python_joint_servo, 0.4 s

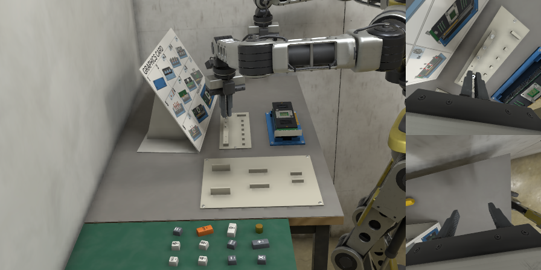R joints 94 32 -99 67 -85 85 -83, 560 -214 122, 0 0 -100, -88 -48 0, 67. L joints 92 39 -102 88 -89 79 6, 497 193 80, 1 0 -100, -68 -73 -1, 7. Torso joints 437. Base. Camera -186 1391 722, 48 -75 -46, -86 -51 -7
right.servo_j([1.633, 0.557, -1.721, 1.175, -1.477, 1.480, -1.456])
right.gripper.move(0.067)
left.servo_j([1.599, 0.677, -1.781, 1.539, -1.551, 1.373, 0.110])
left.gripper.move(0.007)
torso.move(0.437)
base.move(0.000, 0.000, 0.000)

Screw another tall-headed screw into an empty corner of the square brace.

right.servo_j([1.646, 0.556, -1.738, 1.175, -1.463, 1.476, -1.457])
left.servo_j([1.649, 0.644, -1.791, 1.769, -1.543, 1.393, 1.081])
left.gripper.move(0.000)
torso.move(0.434)
